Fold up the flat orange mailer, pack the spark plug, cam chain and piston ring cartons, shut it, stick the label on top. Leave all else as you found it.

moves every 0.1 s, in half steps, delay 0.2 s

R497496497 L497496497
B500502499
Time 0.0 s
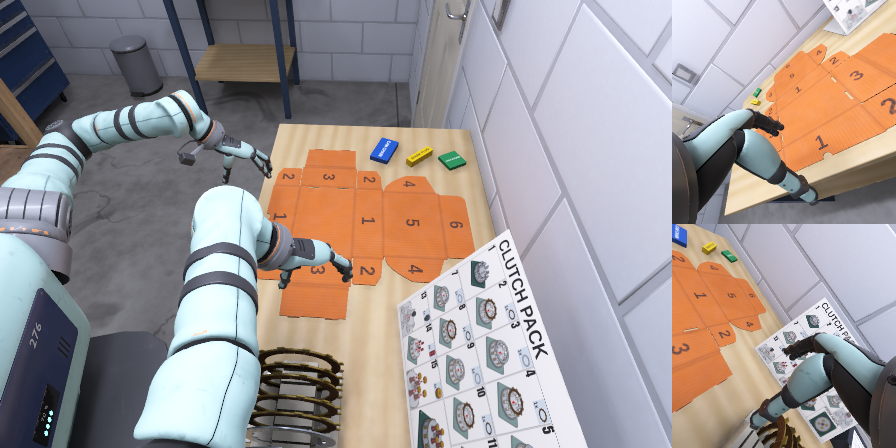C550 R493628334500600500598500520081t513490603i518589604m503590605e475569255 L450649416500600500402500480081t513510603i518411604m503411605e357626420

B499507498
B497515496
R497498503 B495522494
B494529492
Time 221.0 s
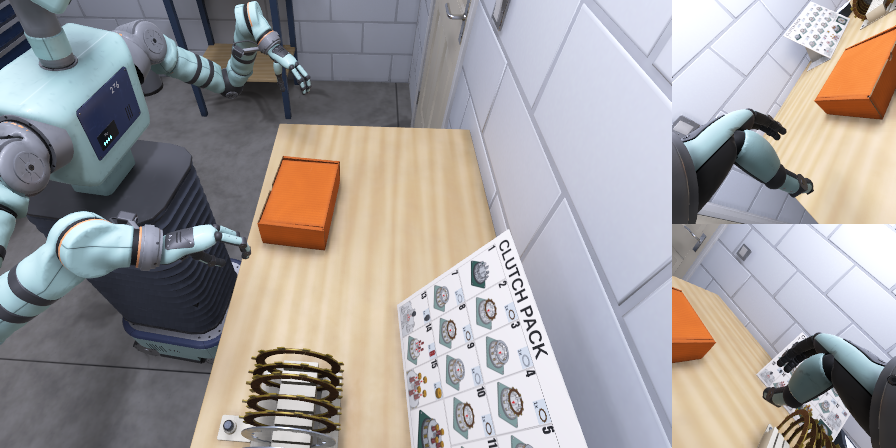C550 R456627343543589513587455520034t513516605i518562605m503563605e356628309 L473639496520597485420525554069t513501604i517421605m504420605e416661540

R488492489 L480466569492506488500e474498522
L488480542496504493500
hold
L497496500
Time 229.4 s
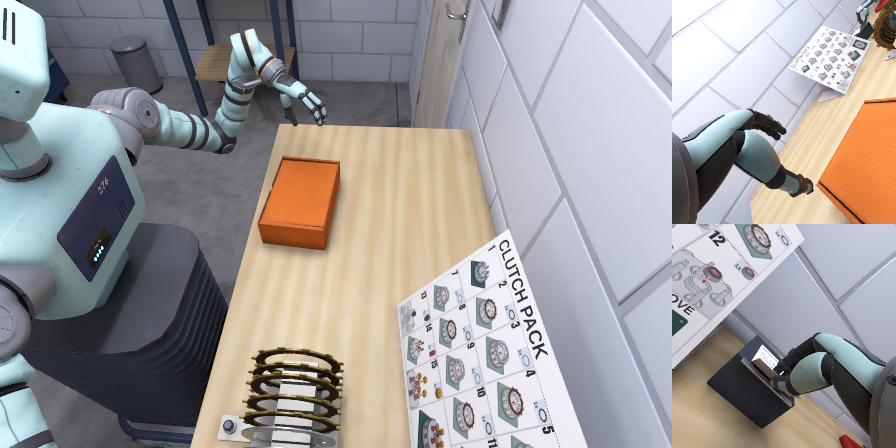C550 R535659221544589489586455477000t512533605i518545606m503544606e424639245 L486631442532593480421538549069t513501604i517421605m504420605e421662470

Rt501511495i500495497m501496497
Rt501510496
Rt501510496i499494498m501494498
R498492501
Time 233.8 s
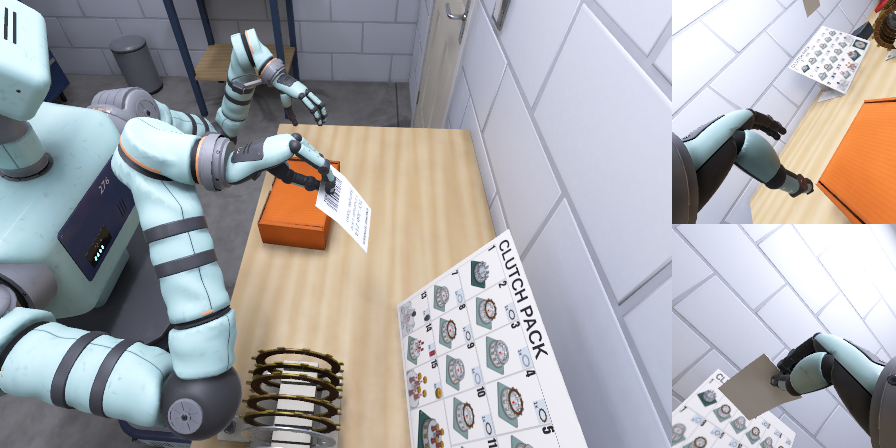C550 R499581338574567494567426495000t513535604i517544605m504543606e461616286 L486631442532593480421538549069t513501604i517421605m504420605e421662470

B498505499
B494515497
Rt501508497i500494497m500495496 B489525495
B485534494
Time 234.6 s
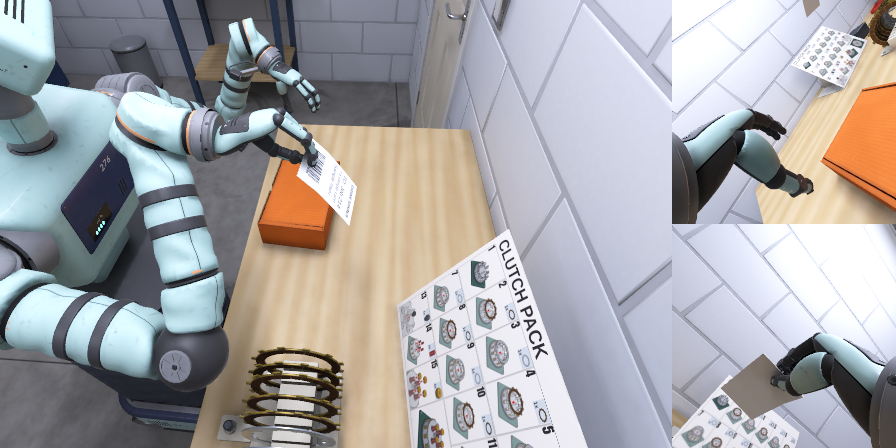C550 R492580354574567493566426493000t513535604i518544605m504543605e455616300 L481630458532593480422538551069t513501604i517421605m504420605e418662485

B475560489
B475561489
B475559490
B477554491
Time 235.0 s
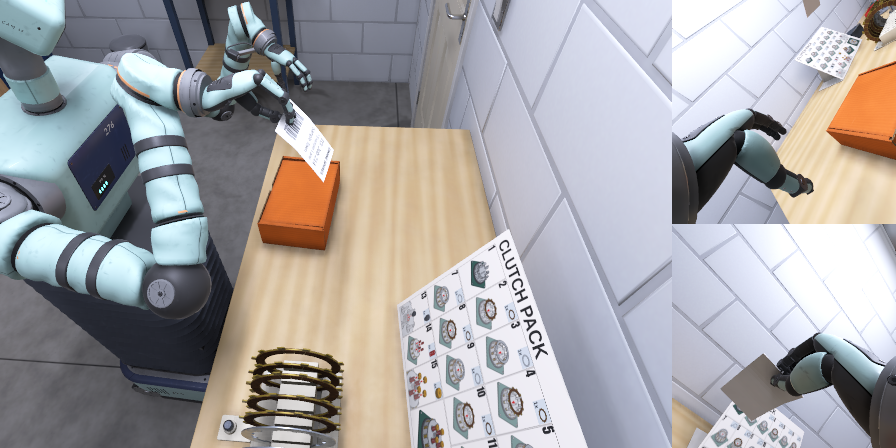C550 R483580377574567490566426491000t513535604i518544605m504543605e444616324 L476631482531593479424538553069t513501604i517421605m504420605e413662510

Rm500496498 B479548492
B482541493
B486533494
B490524496
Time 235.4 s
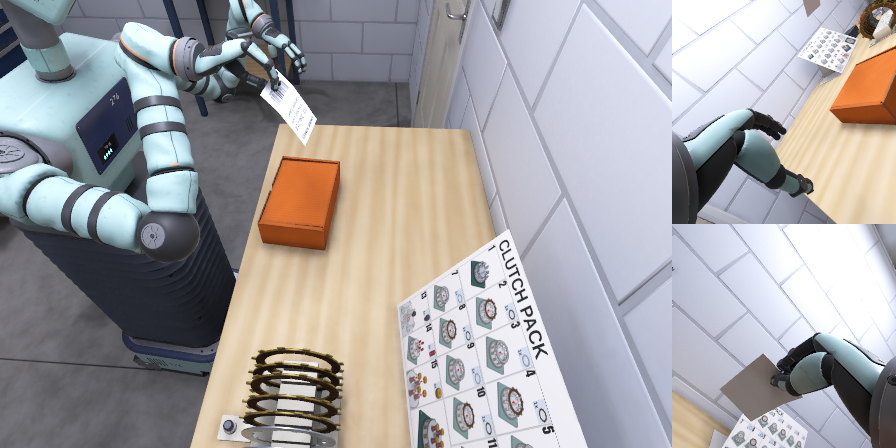C550 R476580399573567488566426490000t513535604i518544605m504543605e435616346 L472631503530593478426538555069t513501604i517421605m504420605e410662533

B494514498
hold
hold
hold
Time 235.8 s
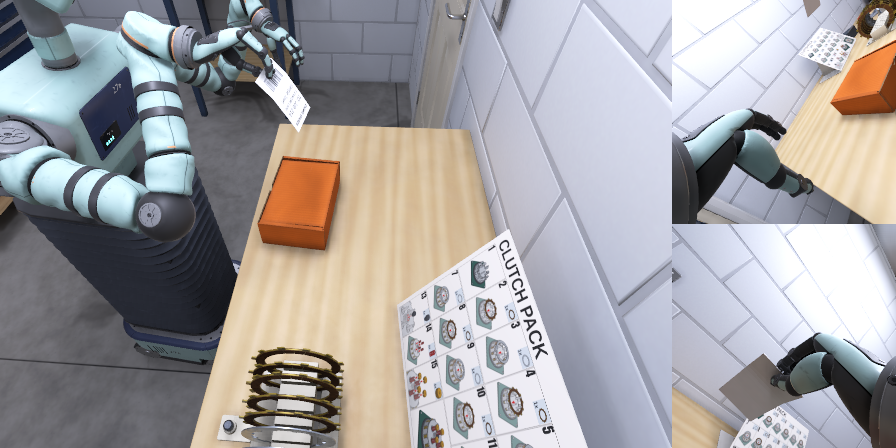C550 R474580407573567487566426489000t513535604i518544605m504543605e431616357 L470631512530593477426538556069t513501604i517421605m504420605e408662544

hold
hold
hold
hold
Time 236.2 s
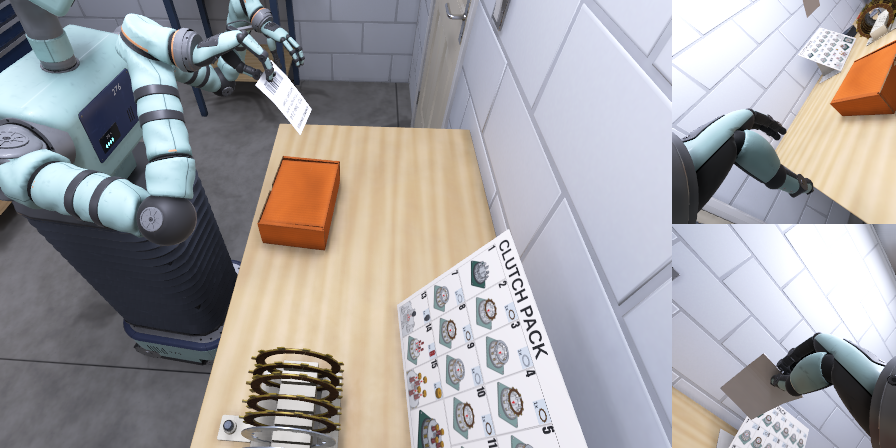C550 R474581405573567487566426489000t513535604i518544605m504543605e431616357 L470631510530593478426538556069t513501604i517421605m504420605e408662545

hold
hold
hold
R500518506 L503500485504514502500t500494500i500506500m500505500
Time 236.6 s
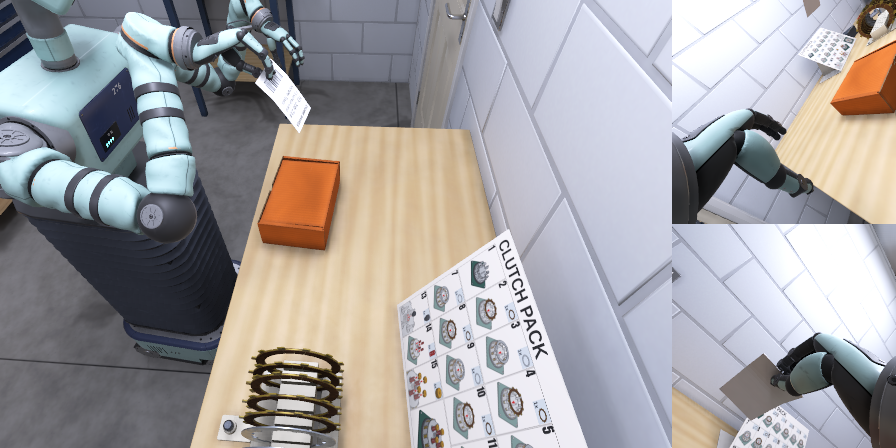C550 R474581406573567487566426489000t513535604i518544605m504543605e431616357 L470631511530593477426538556069t513501604i517421605m504420605e408662545

R503544513 L508504469511530504500t500488500i500511500m500511500
R509568516 L512506453512536505500t500486500i500513500m500512500
R510582521e486538483 L516510439512534505500t500497500i500502500m500501500e545484482
R510590521e486536483 L520512431511534504500t500491500i500505500m500502500e551488470
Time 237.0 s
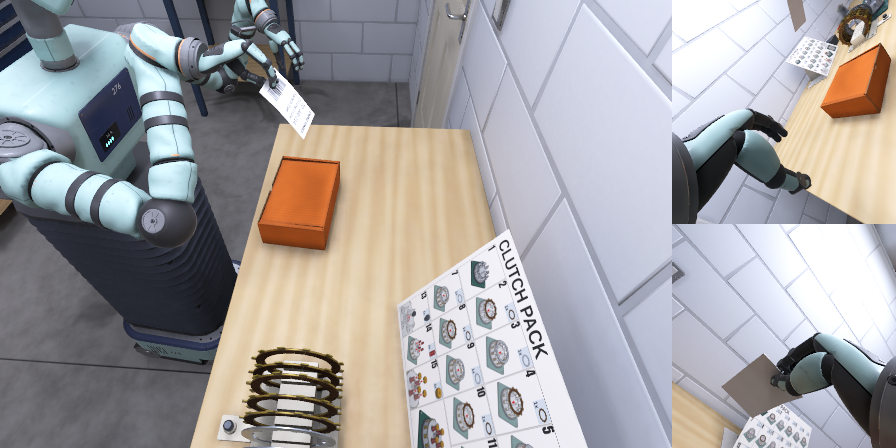C550 R475587408573567487566426489000t513535604i518544605m504543605e431619357 L472632507525594478434533568054t513494604i517428605m504426605e410660545

R508592522e487536488 L520512428511536504500t500497500m500504500e551488467
R510594523e488534492 L518512426512536505500t500495500m500503500e552484466
R511592525e488532495 L518512426511534504500t501488498i500509499m500506499e553484460
R510592523e487530498 L520514428511534504500t500501500i501500500m500503500e552484456
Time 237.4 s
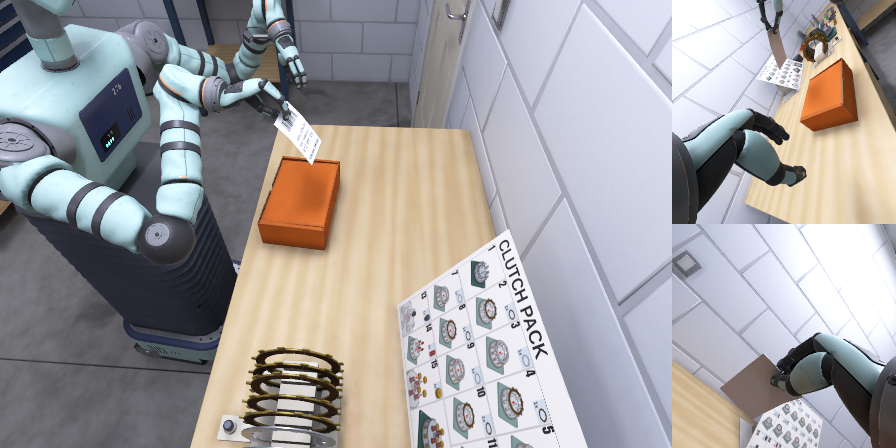C550 R478608413573567487566425489000t513535604i518544605m504543605e428627354 L476635492516597482454523586041t513487604i517434605m504431605e421657541

R508590522e489528499 L520514425511534504500t500502500i500499500e551482451
R505576515e490522498 L520512425511534504500e549480447
R501556507 L518512426511534504500e548478443
R498528501 L518514426511534504500e546478440
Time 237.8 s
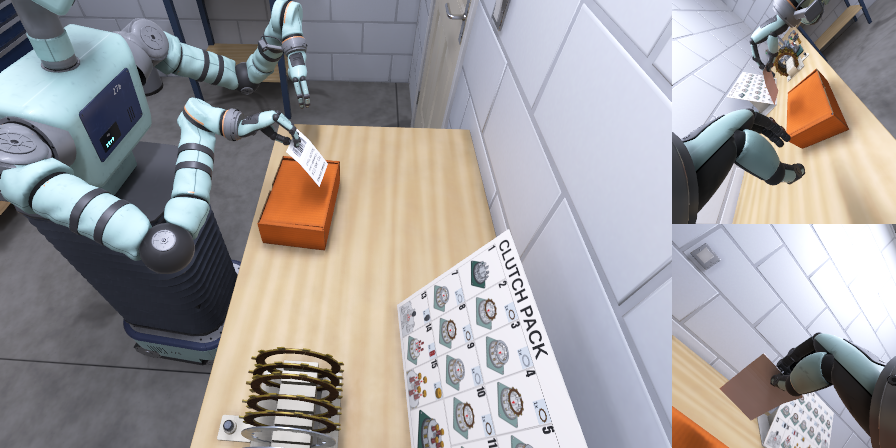C550 R481629419573567487566425489000t513535604i518544605m504543605e425634354 L481639476508599488477514596037t513485604i518436605m504435605e432652532

L518512426511534504500e543476434
R497498497 L518512429511534504500
R497496497500498500500 L516512433511532504500
L513508444507522502500
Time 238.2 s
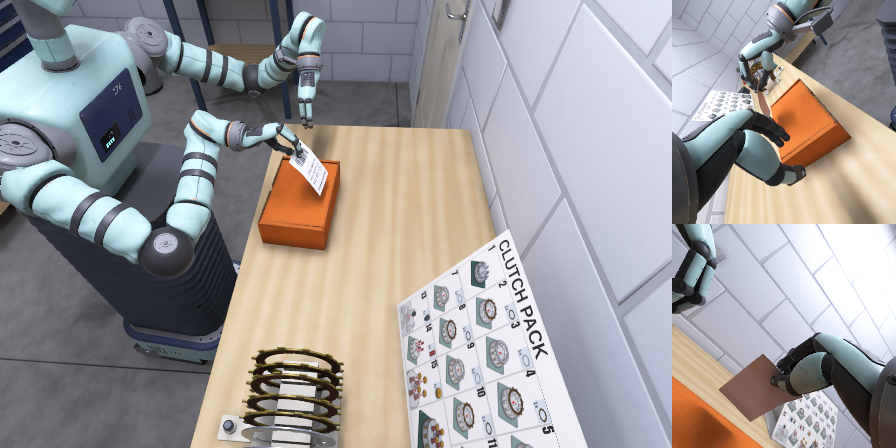C550 R481634419573567487566426489000t513535604i518544605m504543605e424637354 L485643460502600496503504600038t513486604i517435605m504435605e442647519

L509504461
L504502480500502497500
R497496503
hold
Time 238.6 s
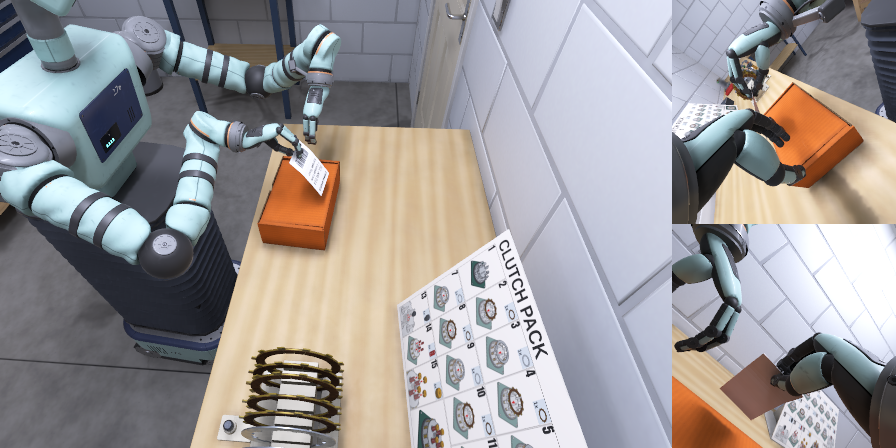C550 R481635419573567488566426489000t513535604i518544605m504543605e424637354 L488646449499600500517500599038t513486604i517435605m504435605e447642508

hold
hold
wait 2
L499496498
R497498500
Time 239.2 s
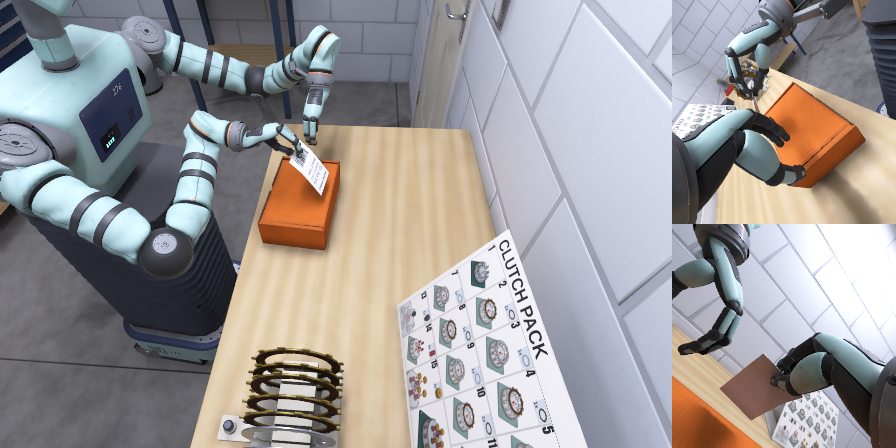C550 R481634419573567488566426489000t513535604i518544605m504543605e424637354 L489646449500600500517500599038t513486604i517435605m504435605e447642507

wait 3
R494516500
R490536501
R487540500
R484540500 L496498495
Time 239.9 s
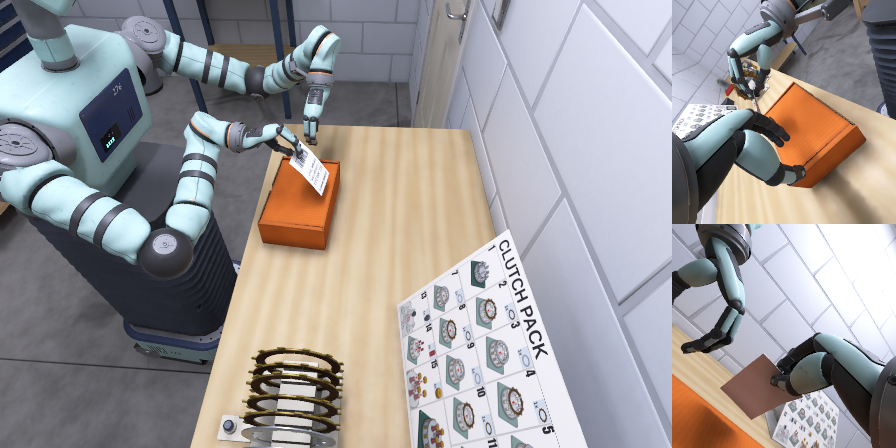C550 R481636419573567488566426489000t513535604i518544605m504543605e423638354 L489646449500600500517500599038t513486604i517435605m504435605e447642507

R479544503e489520499 L493502480
R471548503e484524500 L490506458e499510462
R467548505e483530502 L489512435e497512442
R466548503e481530503 L486516420e495512433
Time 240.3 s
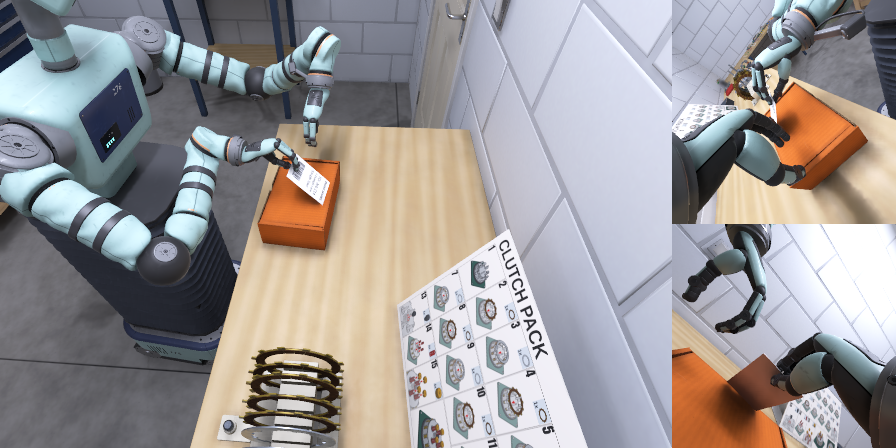C550 R477646420573567488566426489000t513535604i518544605m504543605e421643353 L488646447500600500517500599038t513486604i517435605m504435605e447643506

R473542502e486524502 L484520411e493510430
R479532503e489518502 L484522411500500500500
R487518503e493510501 L486534425e490508451
Re498500501 L487546442e492508478
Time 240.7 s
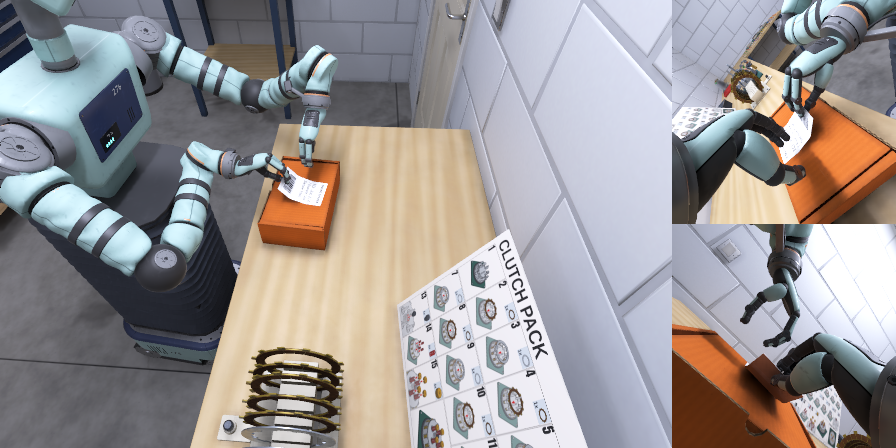C550 R471657420574567488566425489000t513535604i518544605m504543605e417649354 L486650431500600500517500599038t513486604i517435605m504435605e446645492

L491548468e493510498
L498540491e493514504
L508522501
R497496500 L517504498
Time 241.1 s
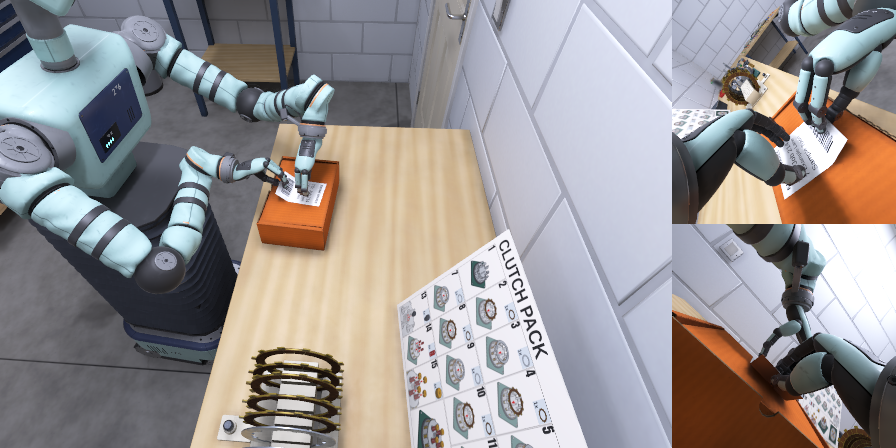C550 R470660421573567488566426489000t513534604i518544605m504543605e416651354 L484660418500600501517499599038t513486604i517435605m504435605e444647486

L524504498e510480494
L529504497i500499501m499499501e516472500
Rt499509498m500496499 L528504499t498501501
L524506500m499498502
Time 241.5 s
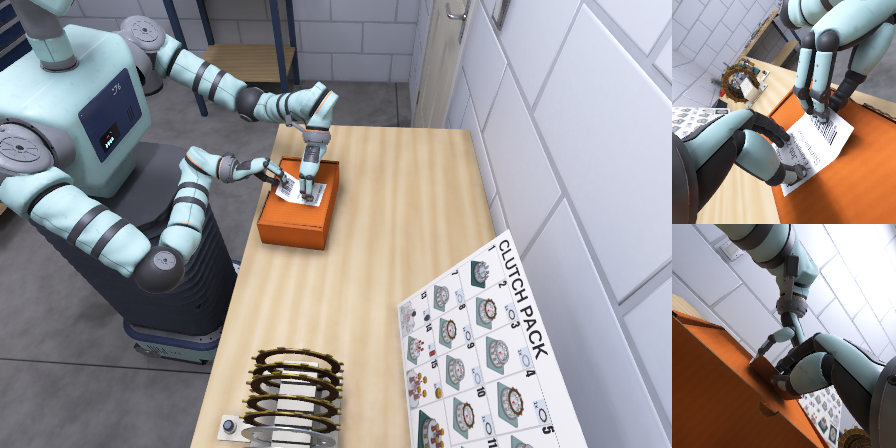C550 R470660421573567488566426489000t513534604i518544605m504543605e416651354 L487662417500600500517500598038t514486604i517435605m504436604e445645485

L516512500t497501500m499498501
L506518500
Lt496500500m500497501
L503518503t496499500i500499500
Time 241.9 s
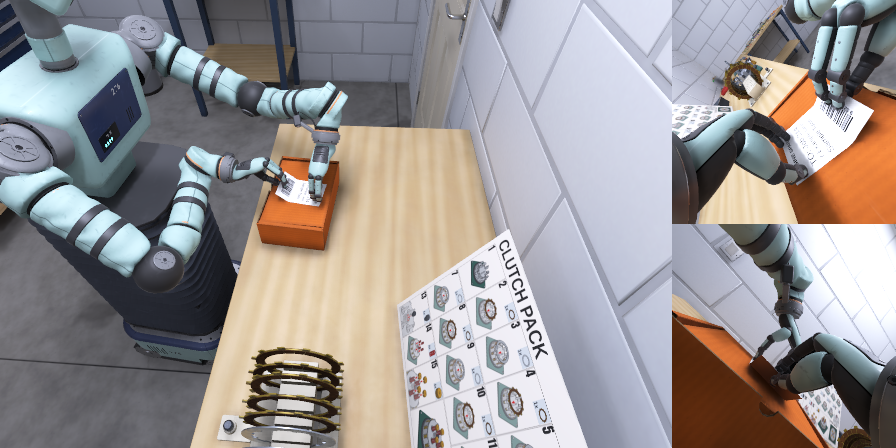C550 R470660421573567488566426489000t513534605i518544605m503543606e416651354 L492662416500600500517500599039t515487605i518435606m503436605e447641484

hold
Lm500496501
R502496499501500502500t500507497i500495498m500497498 Lt496499500
R509492498503500513500t500502499i500498499m500499499 Lt495499500
R517488496504500526500t500499500i500501500m500501500
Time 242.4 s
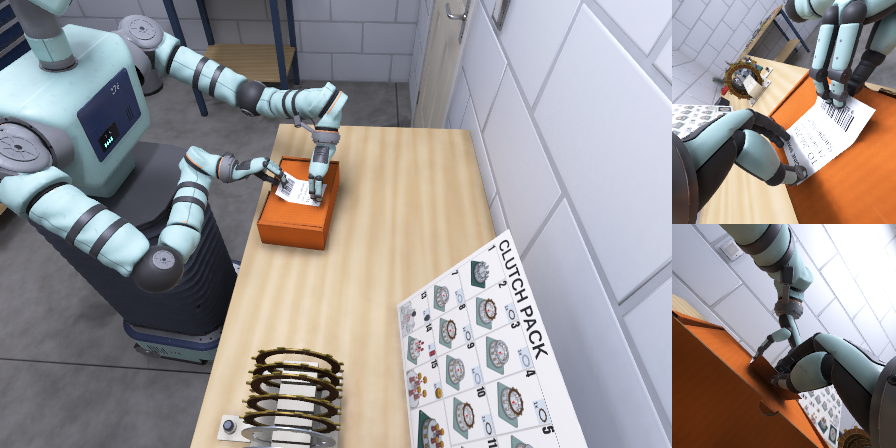C550 R470660421573567488566426489000t513534605i518544605m503543606e416651354 L492662416500600500517500599040t514487604i518434605m503435605e447641484

R516492497505500533500t500499500i500502500m500502500e508492503
R511500498506500537500t500498500i500502500m500502500e507496508
R511502498506500537500t500496500i500502500m500503500e503500510 Lm500496502
R510504497506500534500t500492501i500506500m500507500e503500510
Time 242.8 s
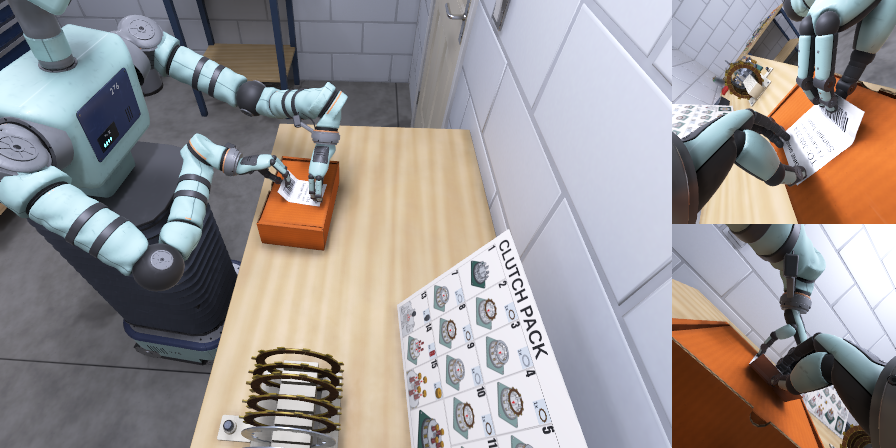C550 R471658420559580490579440487000t512534604i518545605m503545606e417650354 L492662417500600500517500599040t513487604i518434605m503435605e447641484

R507504496506500534500t501487501i500510501m500510500e505502515 Lm500495502
R506504498506500537500t500487500i500507500e504504517
R504504499506500537500t500490499m500504499
R500500500506500534500m500501500 Lt495499500i500500499
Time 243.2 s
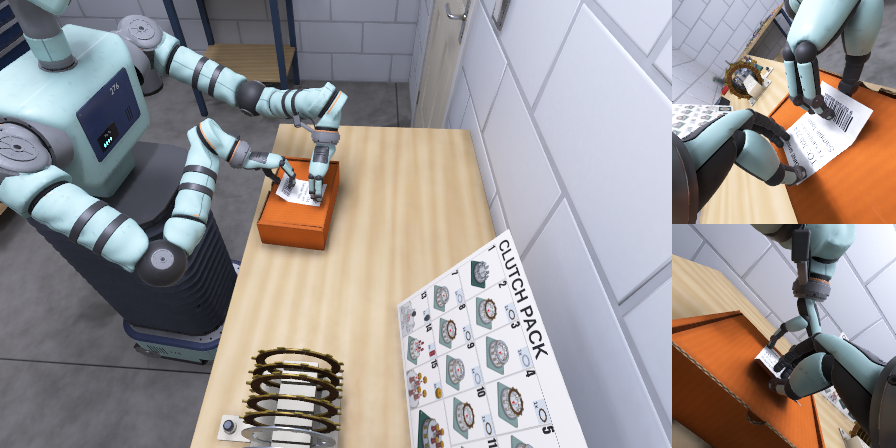C550 R472660420535594494592465485014t513526605i518553605m503552606e418650357 L492662417500600500517500599040t513487604i518434605m503435605e447641484

R497496503506500534500t499491500i500504501m500503500
R495492504506500532500m500504500e512492524
R497494503505500530500t500496501i500507501m500506500 Lt495498500
R500496500505500527500t500501501i500504500 Li500500501m500494502
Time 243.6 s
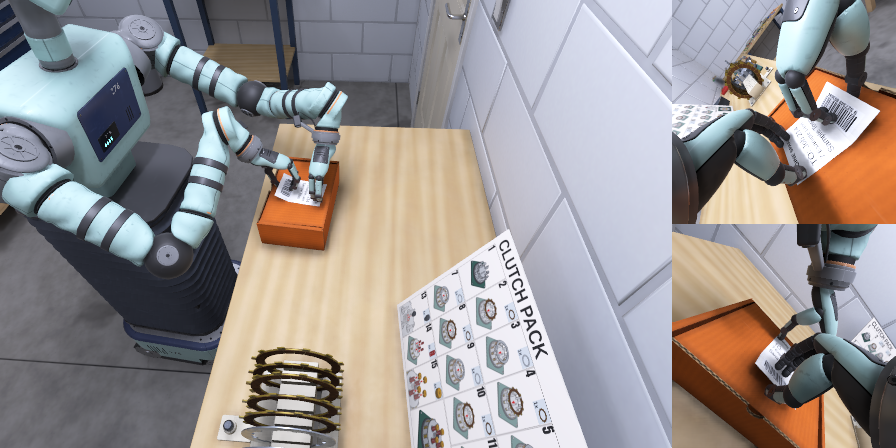C550 R471660421508600499598492484025t513518604i518556605m503556605e419651362 L492662416500600500517500599040t513487604i518434605m503435605e447641484

R499498498504500523500t500498500i500507499m501507500
R497502500503500519500t500501500i500502499m501502500e513480497
R496508501t500496500i500505500m500505500
R494512500
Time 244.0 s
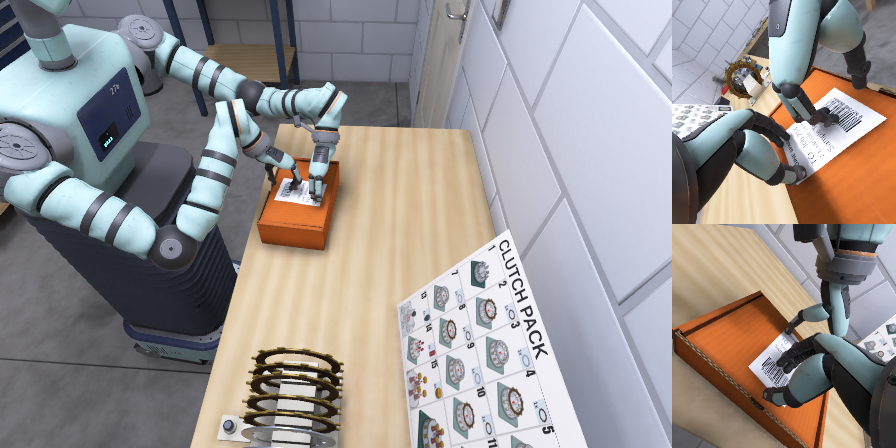C550 R470660421489599502598511484034t513516605i518562605m503563605e421648365 L492662417500600500517500599040t513487605i518434605m503435605e447641484

R489508499 Lt494499500
R482508500t500498500i499503500m500502500e501492486
R476508502500500503500e504484480 Li500501500m501494502
R473508502e504486483
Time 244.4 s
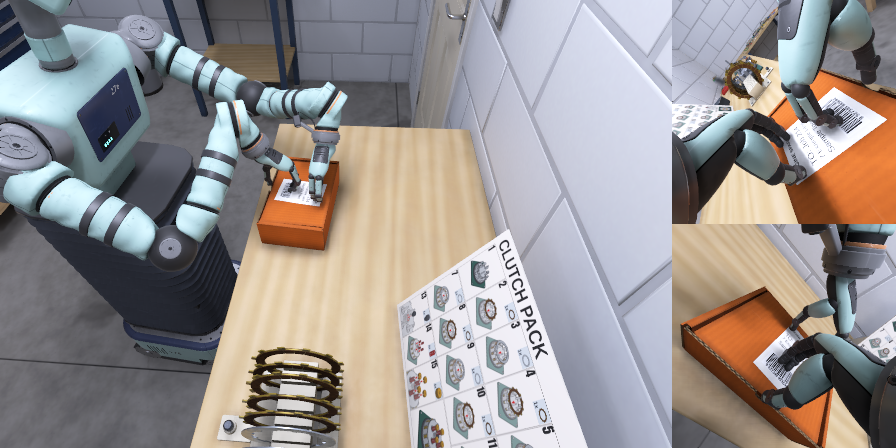C550 R468661422488599503598513484042t513513605i518568605m503566605e422647363 L492662417500600500517500599040t513487605i518434605m503435605e447641484

R473508502e503486485
R474508504i500495500e504486486
R483508502i500493500
Ri500492500 Lm500493502
